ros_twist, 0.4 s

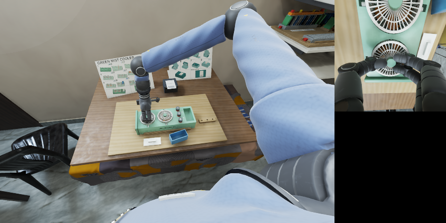R 666 -59 903, -5 4 -100, -98 18 6, 13, tips 0 -19 157, 15 16 160, -15 17 161. Base. Head -18 50. Camera 132 -28 1579, 61 -19 -77, -30 -95 0

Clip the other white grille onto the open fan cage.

twist: {linear: {x: -0.002, y: 0.000, z: 0.003}, angular: {x: 0.00, y: 0.00, z: 0.00}}
gripper: {position: 0.018}
thumb: {thumb_x: 0.000, thumb_y: -0.020, thumb_z: 0.005}
index: {index_x: 0.000, index_y: 0.021, index_z: 0.005}
middle: {middle_x: 0.000, middle_y: 0.022, middle_z: 0.007}
cmd_vel: {linear: {x: 0.000, y: 0.000}, angular: {z: 0.000}}
head: {pan: 0.00, tilt: 0.00}
